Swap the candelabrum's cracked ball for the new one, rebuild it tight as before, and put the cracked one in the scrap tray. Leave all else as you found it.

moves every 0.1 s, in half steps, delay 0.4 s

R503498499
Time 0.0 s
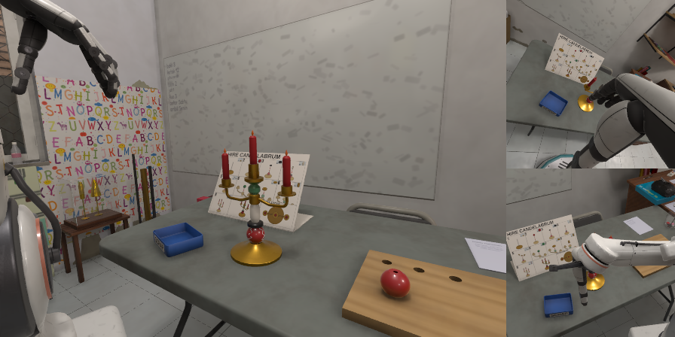C510 R400477396499600500581500559136t521485675i530648677m506649678r482650673l460647646e441441296

hold
Ri501500500m501500500r500485502l500497502
Ri503500500m502500500r501441491l502469509
Ri503500500m503500500r502416458l509424494
Rr503430424l510414454
Rr501468434l506446436
Rr501495466l501486452
R501500498i501500500r501500492l500501478
Rr501500498
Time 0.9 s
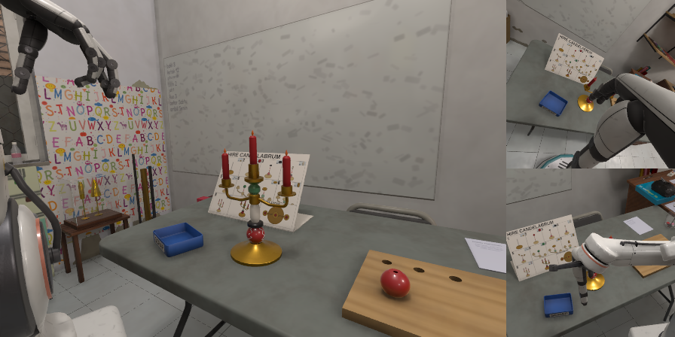C510 R400477396499600500581500559136t521484675i533648677m509649678r485557613l469557622e441441296

Rl501501496 B503503500
Rl501501498 B511511500
B518518500
B517517500
hold
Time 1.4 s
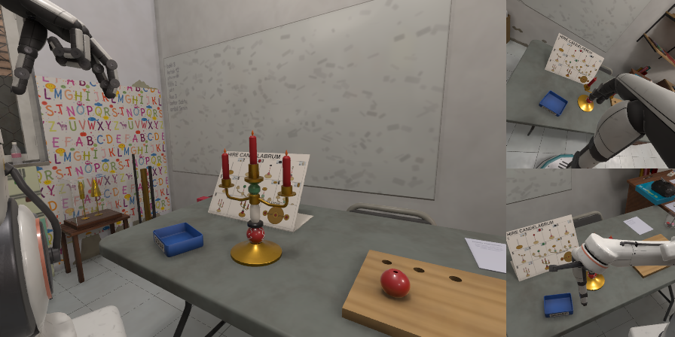C510 R400477396499600501581500559136t521484675i534648677m509649678r486557594l469555586e441441297

hold
hold
hold
hold
hold
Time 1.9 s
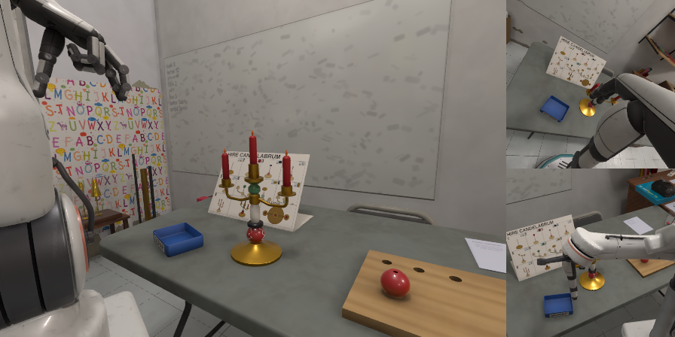C510 R401477404499600500581501559136t521484675i534648677m509649678r486557594l470556585e442441305

hold
R522492505500496500500t500503501i500494501m500497500
R548486512500492500500t500508501i500489501m500492500
R576488519500486500500t500512501i500486500m500488500
R595494525500480500500t500511500i500488500m500488500
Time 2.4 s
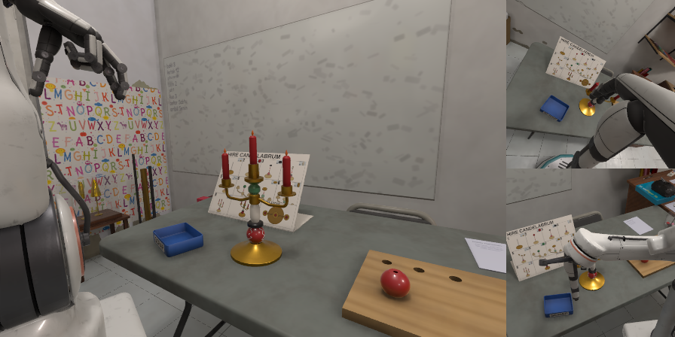C510 R401477404499600500581500559136t521484675i534648677m509649678r486557594l470556585e442441305

R607500529502476501500t500512500i500489500m500488500
R610502528502472501500t500513500i500487500m500488500
R606506526503470499500t500514500i500488500m500488500
R605508528504468497500t500512500i500488500m500488500
R608510527505468498500t500511500i500488500m500488500
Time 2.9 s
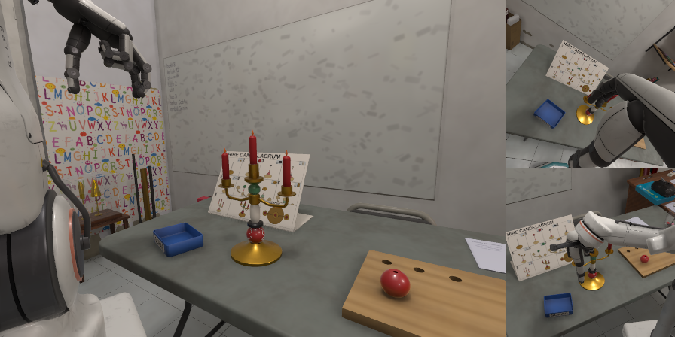C510 R422476411499600499571502571111t522499676i534629678m509634678r486557594l470556585e447441296

R606510526504468500500t500510500i500488500m500488500
R608512527504468500500t500510500i500488500m500488500
R607514529505468498500t500509500i500489500m500488500
R607518529504472497500t500509500i500495500m500488500
R607520529504474497500t500509500i500496500m500495500
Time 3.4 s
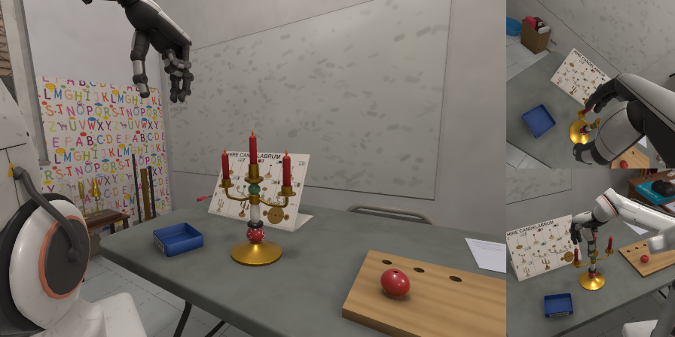C510 R450478419499600498545502589072t521519677i534609678m509614678r486557594l470556585e444442289

R607524529503476499500t500499500i500499500m500499500
R606528526503480499500t501511498i499492499m500494498r500501498l500500498
R600534525503490499500t500501500i500499500m500498500r500501500l501500500
R587538523t500504500i500501500
R560538515503500499500t501513498i499495499m500494499r500500498l501500499
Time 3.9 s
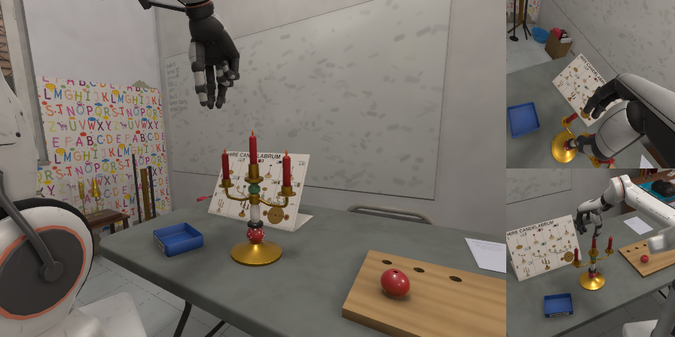C510 R481484428499600499517502599048t521530677i534598678m509601678r486557594l470556585e443441300

R537534508t500501500i500502500m500501500r500499500l500499500
R513518500m500501500l500499500
Rm500504501r500500501l500500501
hold
hold
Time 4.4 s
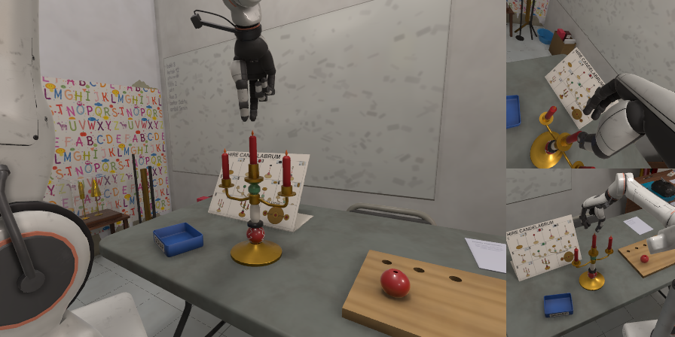C510 R498493433499600499514501599030t522542675i533593677m509594677r486557593l470555584e448441311

R499500497
hold
R502506496t500504500i500496500m500495500
R507520495
R511536492i500496500m500495500
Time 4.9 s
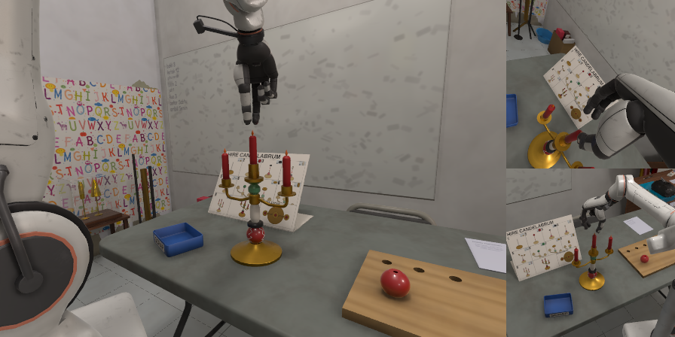C510 R499494433500600500514500599041t522535676i534598678m509598678r486557594l470555585e448441311

R511546492t500503500i500496500m500495500
R508552493i500496500m500495500
R505552496t500503500i500496500m500495500
R502546496t499503500i500496500m500495500
R501530498t499503500i500496500m500495500
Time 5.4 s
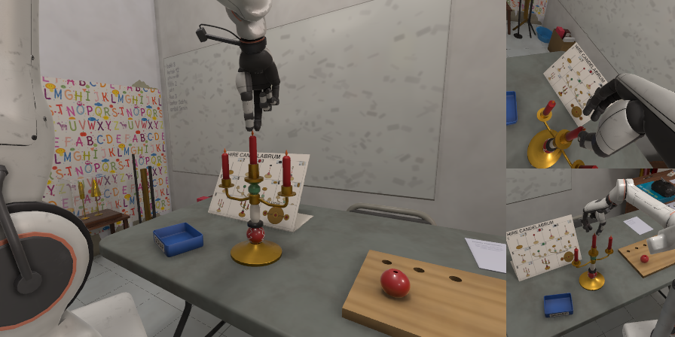C510 R501503432500600500514500599030t522540676i534593678m509591678r486557594l470555585e448441311

R501516498t500503500i500495500m500495500
Rt500504500i500495500m500495500
Ri500495500m500495500
Rt500504500i500495500m500495500
R499498497t500499500i500495500m500495500
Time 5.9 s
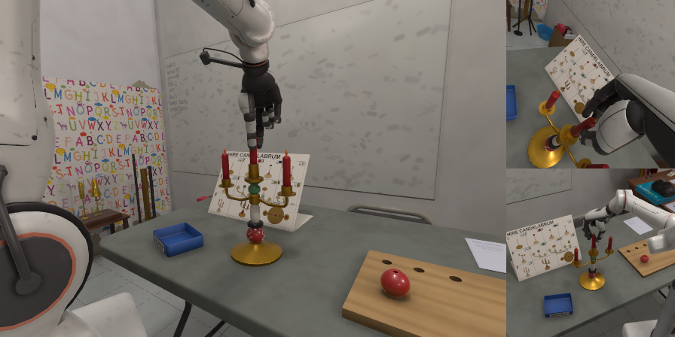C510 R501512432500600500514500599019t521544676i534586678m509583678r486557594l470555585e449441311

Ri500500499m500498500
Rt501506499i499498499m500499499r500500499l500500499
Rt501514497i499497499m500498498r500500496l501500496
Rt501514497i499495499m500496498
Ri499493498m500495498r500500496l501501496
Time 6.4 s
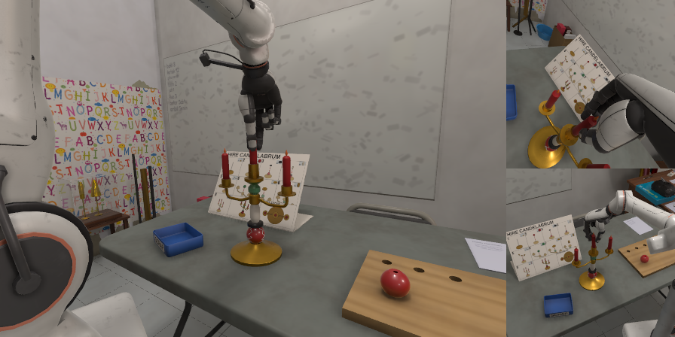C510 R501512432500600500514500599014t521544677i534581678m509577678r486557594l470555585e448441311

Rt501512497i499492498m500494498r500500496l501501496
Rr500500496
Rt501513496m499494497r500501496l501501497
R500498496r500501496l500501497
Ri498492497r500501496l500501497
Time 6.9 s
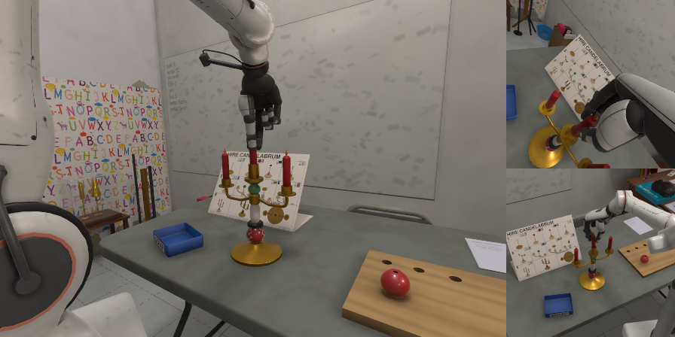C510 R501512432500600500514500599011t521548677i534582678m509577678r486557588l470556579e448441311

Rt501513496r499501496l500501497
R502498496t501514496l500501497
hold
R502494496r500502499l500501499
R499476497
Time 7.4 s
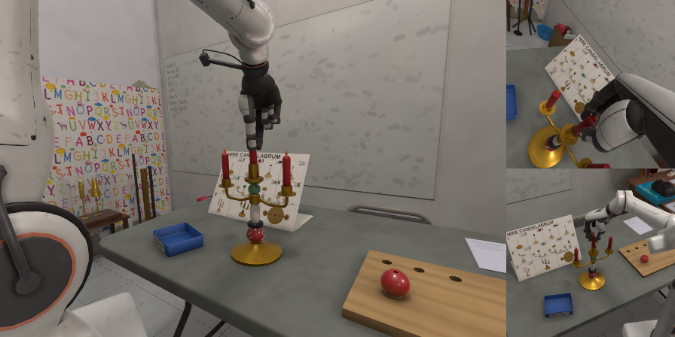C510 R501512432500600500514500599010t521548676i534581678m508576677r486558582l470558574e448441311

R501456498
R512454504r499502499
R528466512
R555486524
R582500529
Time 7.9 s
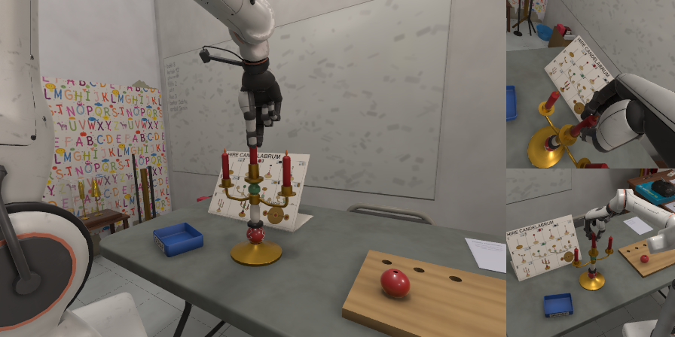C510 R501507432500600500514500599010t521548676i534581678m508576677r486560580l469559572e448441310

R597516521500502500500
R603526506
R600536487503504499500
R596544471503508499500
R587546459501508498500
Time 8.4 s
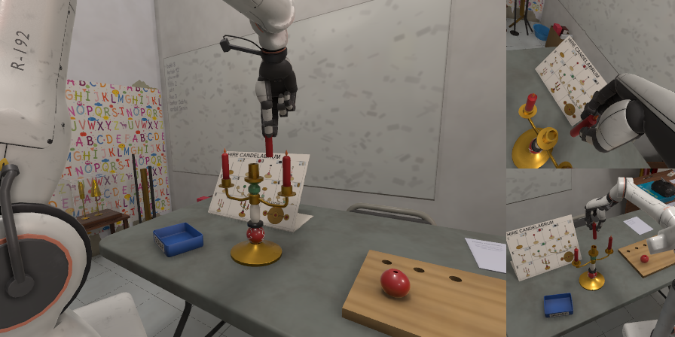C510 R521505438499600499515501599010t521548676i534581678m508576677r485561580l469559572e458444322

R582550450501508498500i498491497m500496498
R578552446501508498500
R574554444501508498500
R573556443501508498500
R571560442501508498500
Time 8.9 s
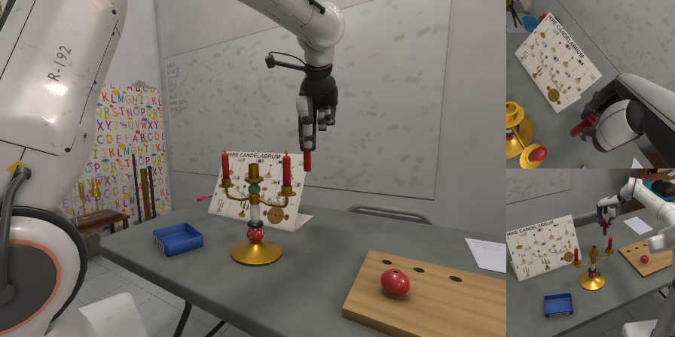C510 R547519429499600500521500598010t521548676i534581678m508576677r485561580l469559572e469447327

R570560444499508497500
R570562448498508499500
R570562453500508500500
R571566456501508498500
R568570461499506497500
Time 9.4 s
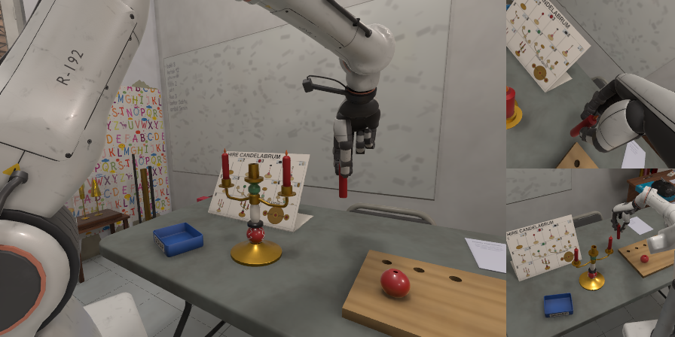C510 R565534415500600500527500596010t521548676i534581678m508576677r485561580l469559572e477450326

R560568471499506497500
R541556481
R521540491501502498500
R506518497
hold
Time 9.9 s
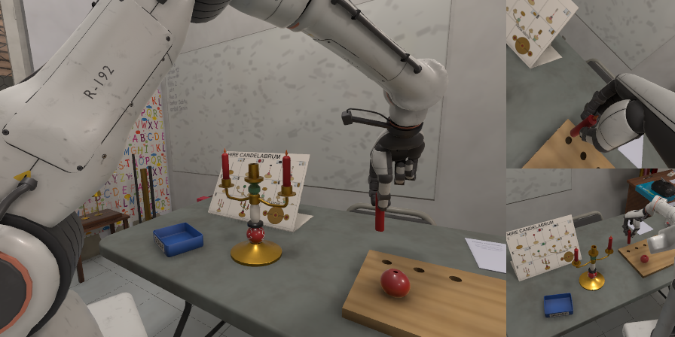C510 R585553405499600500534501594010t521548676i534581678m508576677r485561580l469559572e491458327

R498496499
hold
hold
Rt502514496m500497499
hold
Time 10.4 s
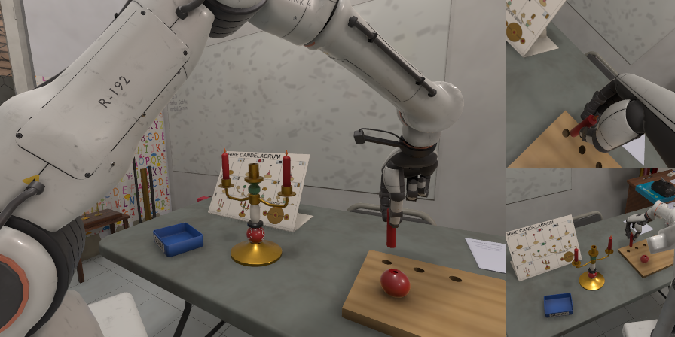C510 R588558403500600500534500594010t521548676i534581678m508576677r485561580l469559572e494460328

R497496501
hold
R498498499
hold
hold
R497510501
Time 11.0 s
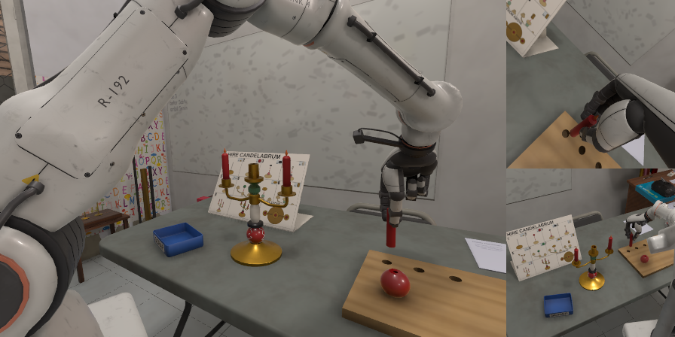C510 R587558404500600500534500594010t521548676i534581678m508577678r485561580l469559572e494460328

R496524503
R495538504
R496540507
R497532505
R496522503
R497510501
hold
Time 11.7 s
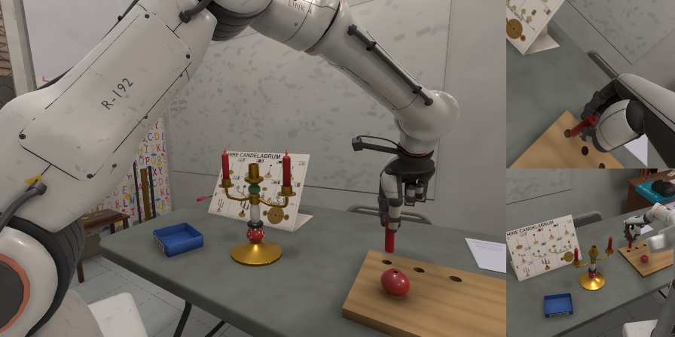C510 R587566405499600500534500594010t521548676i534581678m508577678r485561580l469559572e496462329

hold
Ri497490496
R498502499
R498506499
R498508499
R499508497
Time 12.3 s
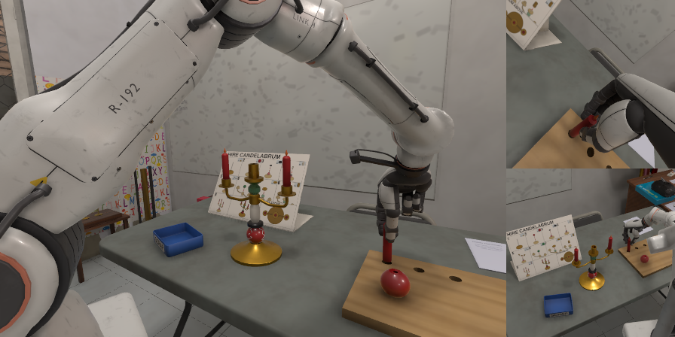C510 R587569406500600500535500594010t521548676i534581678m508577678r485561580l469559572e496463330

R499508497
R498506499
R498506499
R498506499
R498508499
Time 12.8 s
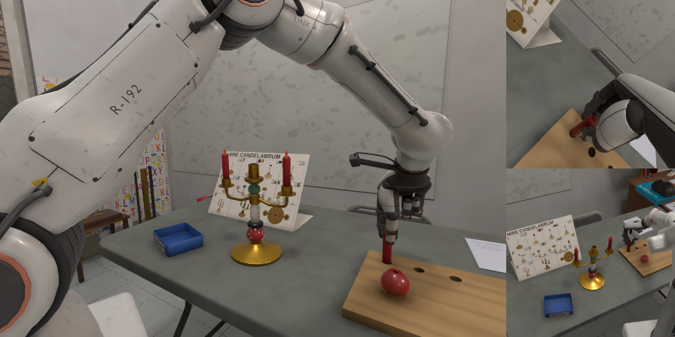C510 R587572405500600500534500594010t521548676i533582678m508577678r485561580l469559572e497464330

R498508499
R498508499
R501506498
R498498499
hold
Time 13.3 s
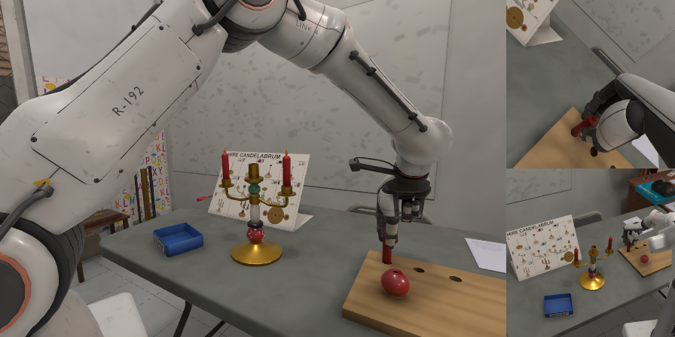C510 R587574406500600500535500594010t521548676i533582678m508577678r485561580l469559572e498465331

R498498499
hold
hold
hold
R499498497500498500500t502513496i499491497
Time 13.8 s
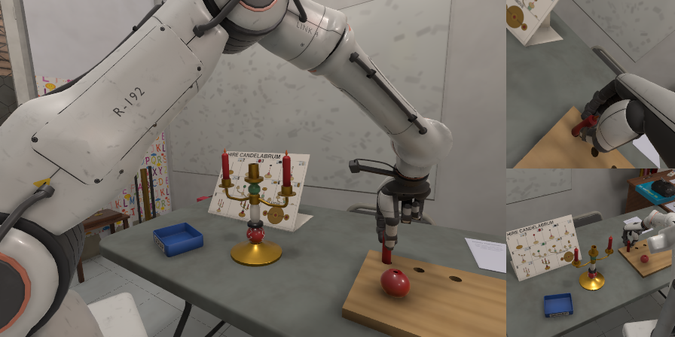C510 R587574406500600500535500594010t521548676i533582678m508577678r485561580l469559572e498465331

R499498497500496500500t501506499i499496499m500499500
Rt500499500i499500500m500501500
Ri499501500
R498498499500502500500t500498500i500502500m500502500
R498494499500504500500t500498500i500502500m500503500
R498476499t500497500i500504500m500504500
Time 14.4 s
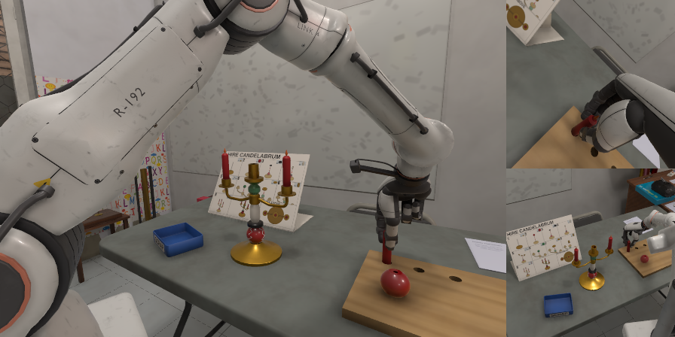C510 R587574405500600500533500594011t521547677i534582678m508577678r485561580l469559572e498465331

R498452499501502498500t500492500i500509500m500514500r500499502l501497504
R498426499500508500500t500487500i500514500m500518500r500497509l501496505
R496410500497518501500t500486500i500515500m500519500r500498506l500499506
R489402503497530501500t500492500r500499504l501499504
R481402506496542500500r500500503
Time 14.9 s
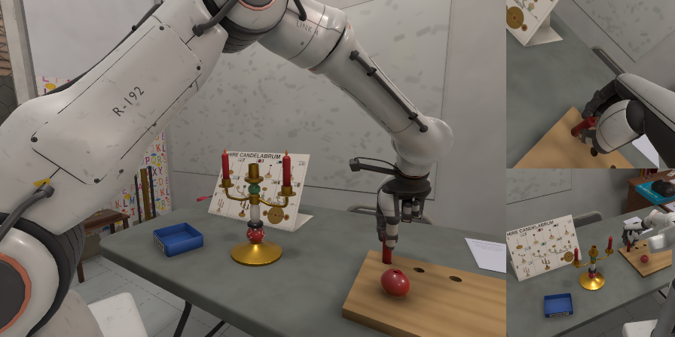C510 R587571406500600500535500594019t521543677i533586678m508581678r485561580l469559572e496463330

R474414507496546500500l501500502
R468424510496546500500r500500503l501500502
R463432510494546499500r500500503l500500502
R460438511494546499500r500500503l500500502
R460444513495546502500r500500503l500500503
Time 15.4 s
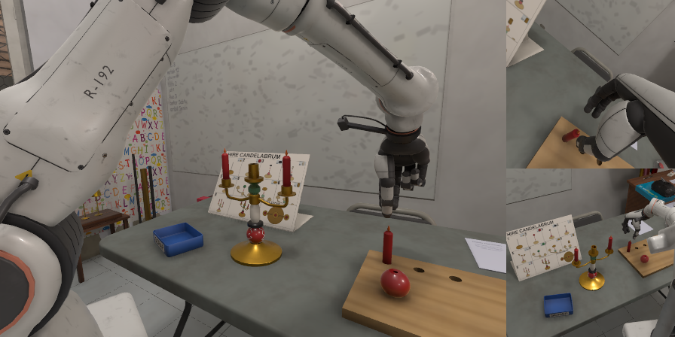C510 R584547406499600499558502581052t521529677i533603678m509602678r486558588l469556580e482453327

R458448512495548502500r500499502
R447444515495556502500l501500502
R436442519495564502500r500499501
R428442521494570503500
R423450523494572503500
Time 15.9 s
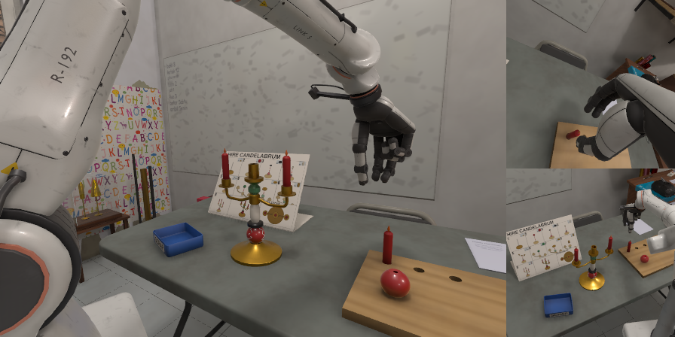C510 R572529410496600497590505544052t521529677i533603678m508603678r486558593l469556584e470448326

R420456524495570506500
R415460524496568507500
R413468524496566507500
R407474526496566507500
R403482526497562510500
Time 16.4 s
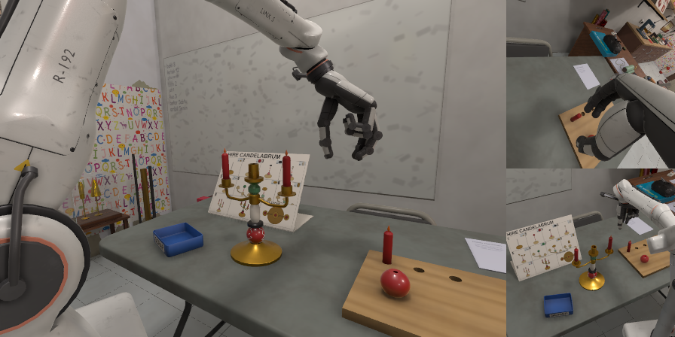C510 R552515416492600500598508480052t521529677i533603678m508603678r486557594l470556585e465448333

R396488527500560509500
R398498528498550508500
R397506529498540508500
R402524528499526506500
R412542522
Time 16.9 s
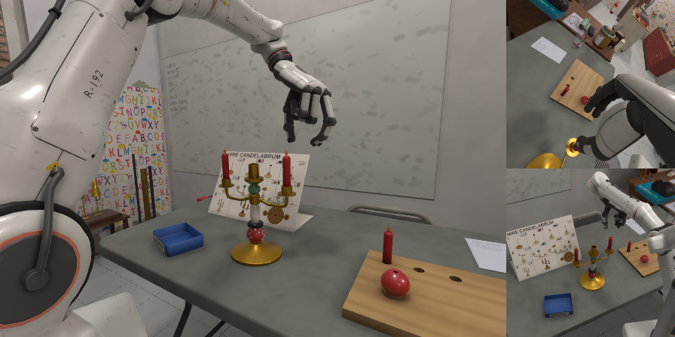C510 R527507423490599507567512427052t521529677i533603678m508603678r486557594l470556585e464455347

R434548513
R465544507500500504500
R488528501
R496512498
hold
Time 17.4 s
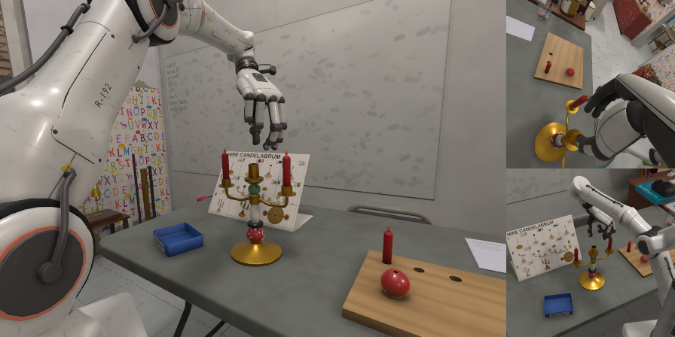C510 R503515430490599509551513415052t521529677i533603678m508603678r486557594l470556585e459457352

hold
hold
R500498496
R498500495500508500500t500504500i500495500m500497500
R497508494500540500500t500506500i500494500m500495500
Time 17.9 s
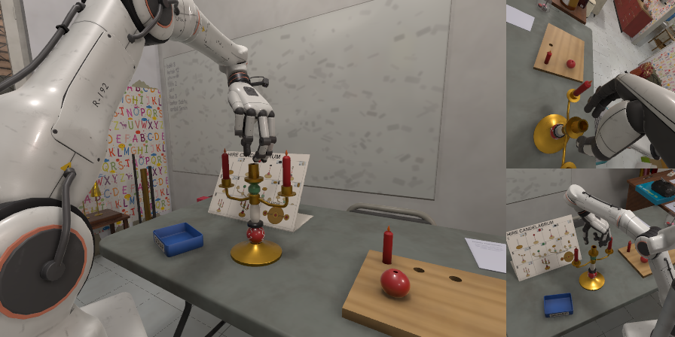C510 R501519431488599509550514415052t521529677i533603678m508603678r486557594l470556585e459457352

R497518494500570500500i500494500
R496528495500584500500t500505500i500496500m500495500
R496534495500584500500i500497499m500499499r500500499l500500499
R496532495499580502500t501507498i500495499m500497499r500501497l500500497
R496526495501576503500t500501499i500499499m501500500r500501500l501500500
R497518496502574501500t501505499i500498500m500497500r500500499l501500499
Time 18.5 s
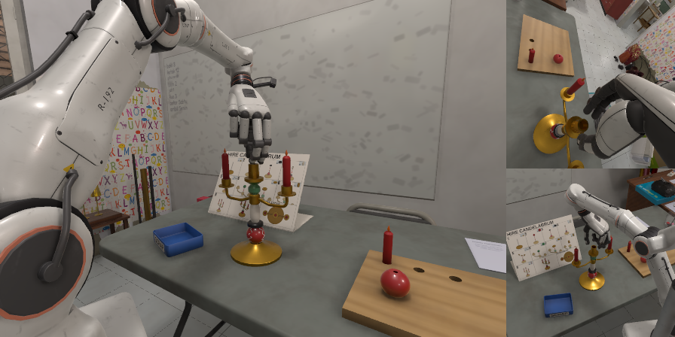C510 R501522430494599514508514401040t521535677i533596678m508597678r486557594l470556585e463461357

R497510496502572501500t500496501i500502501m500502501r500500502l500500502
R497504496502570501500t500502500i500499500m500499500r500500499l500500499
R497500496502572501500t500497501i500502500m500500501r500500501l500500501
R496496498504568502500
R496496498504540502500
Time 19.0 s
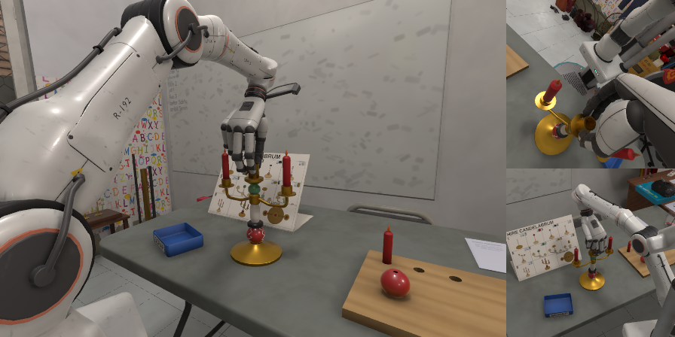C510 R501529431505599514440514421032t522541676i533593678m509595677r486557593l470556584e470464358

R499496497
hold
hold
R499498497502500501500
R499498497t500501500m500499500
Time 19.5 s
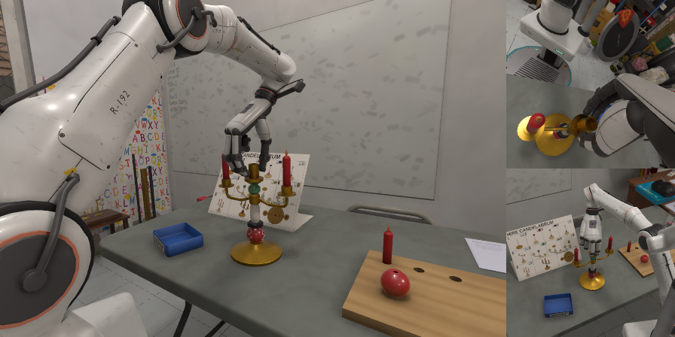C510 R500530431510599510411514456036t522538677i533595678m509595678r486557594l470556584e471461353

R499498497500498500500t500505500i500496500m500494500
R499498497500492500500
R499498497500492500500t500505500i500496500m500494500
R499498497500496500500t499500500i500496500m500494500
R499498497500496500500i500496500m500494499
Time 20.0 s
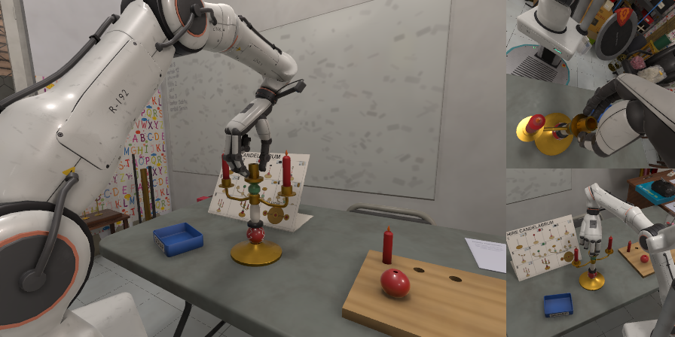C510 R500530431510599511412514455033t522539677i533594678m509593678r486557594l470556584e471461353

Ri500496500m500494499
R500498496500498500500i500495500m500500499
R502498496500496500500t500506499i500499500m500498499
Rt501512497i500497499m500496498r500500497l501500497
R501498498501496498500t502516496i499495498m500492497r500500496l501501496
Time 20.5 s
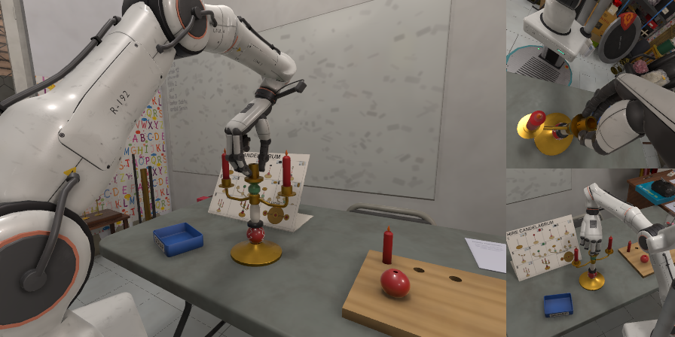C510 R500530431509599512414514451025t521540677i533588678m509585678r486557594l470556584e471462353

R500498496500488500500t501512497i499495498m500493498r500500496
R500498496500476500500r500500496l501501496
R502498496500460500500t501513497i499495498r500500496
R503498495500440500500t500512497r500501496l501501497
R503498495500426500500t500514496i499493498m500492496r500501496l500501497
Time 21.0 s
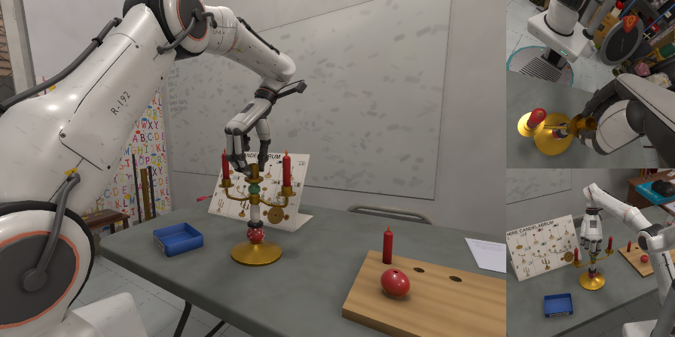C510 R500530431509599512416514447022t521543676i534587678m509585678r486557590l470556581e471462354

R504498497499418497500t500516496r500501496l500501497
R504498497499416497500m499491496r499501496l500501497
R505498498499408497500i499492498r499501497l500501497
R505498498499402497500r499501497
R504496500499400497500
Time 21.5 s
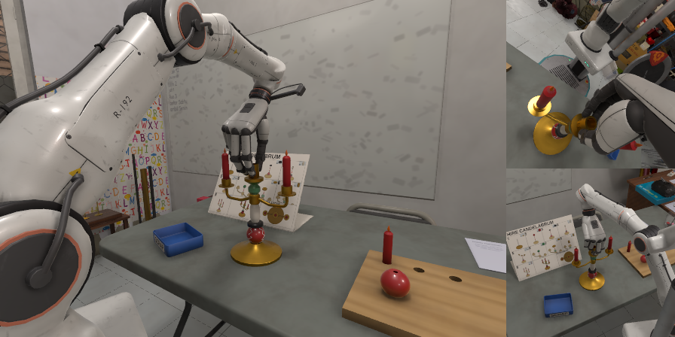C510 R500530430500599516454514412021t522543676i534587678m509584678r486558584l470558576e468464358

R504496500499396497500r500502499
R504496502501396498500
R504496502501396498500
R503496504501398498500
R501496503504400497500
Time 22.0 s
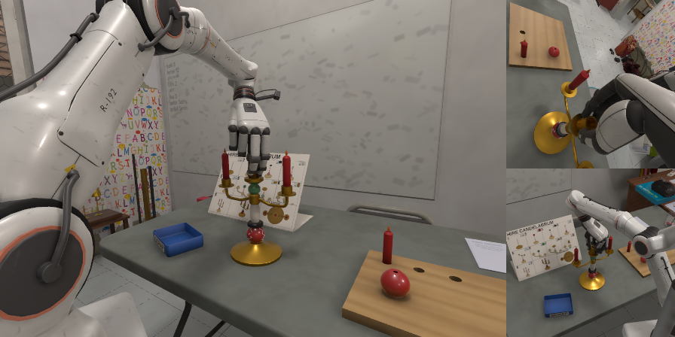C510 R501530430487599509550514415021t522543677i534587678m508584678r486559580l469559573e459456352

R499496502504398497500
R498496504503398499500
R498496504504404500500
R497496501506408501500
R496496500504418500500
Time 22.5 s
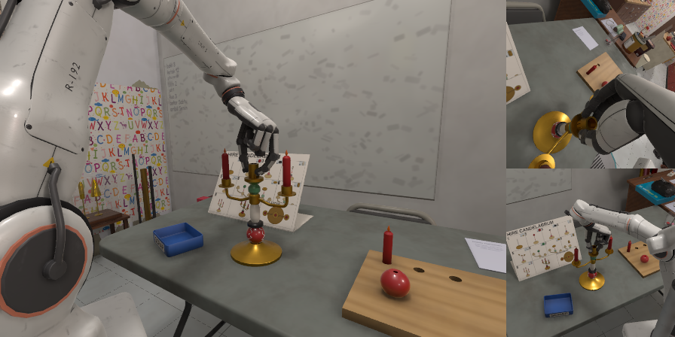C510 R501530431485599493599514497021t522543677i534586678m508584678r486560580l469559573e452446332

R496496500504428502500
R496498498504434502500
R496498498504436502500
R496498498503438504500
R496498498502444505500
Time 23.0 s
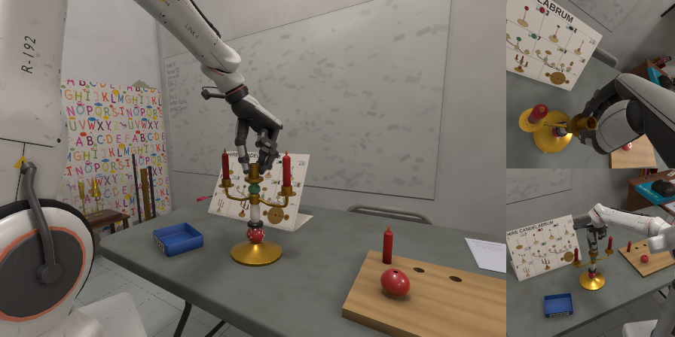C510 R501529431494599485573514567021t522543677i534586678m508584678r486560580l469559573e450442319

R496498498503442504500
R495498497503440504500
R495498497501440503500
R496498495501438503500
R496498495501434503500
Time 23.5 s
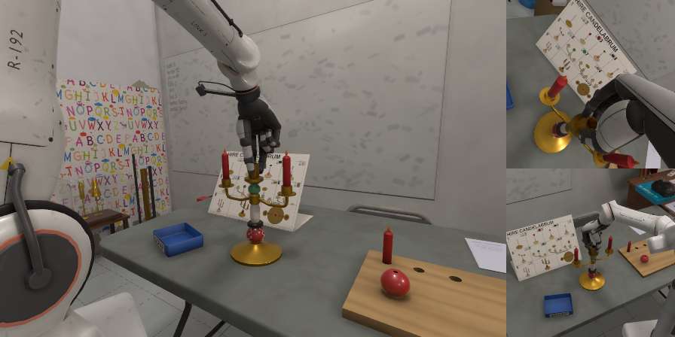C510 R501529431503599485522514597021t522543677i534586678m508584678r486560580l469559573e451442318

R496498495499432502500
R497498494498428504500t500517495m501492497r499501499l500500499
R497498494498422504500
R497498494499418502500
R497498492497416501500
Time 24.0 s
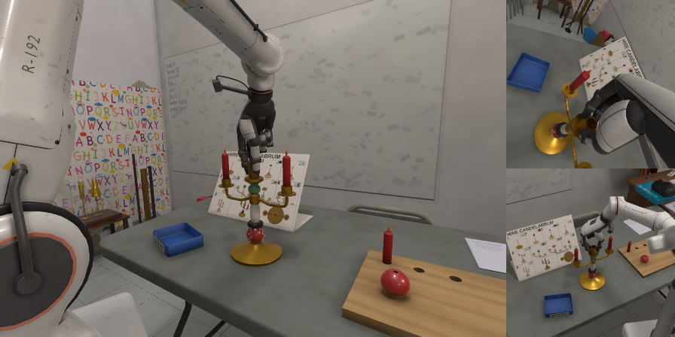C510 R501529431511599490462513592021t521543677i534586678m508584678r486560580l469559573e457444324

R499498493497414501500
R499498493496420503500
R499498493495432502500
R500498496496458500500
R499498497496486500500
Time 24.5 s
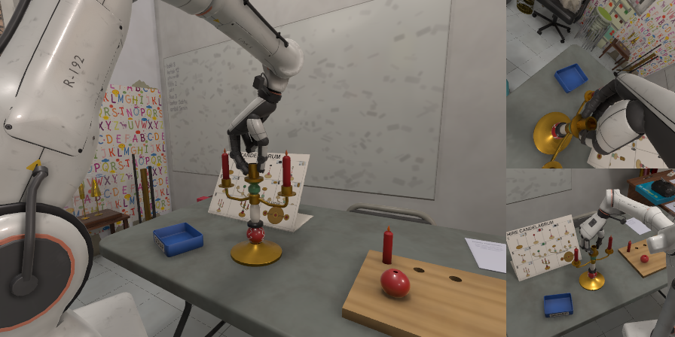C510 R500529431516599503406514531021t521543677i534586678m509584678r485561579l468559572e467451338

hold
R500498496498500499500
hold
Rt501516496i498494498m499493497
R500498496498504499500t500507498i499498499m500497499
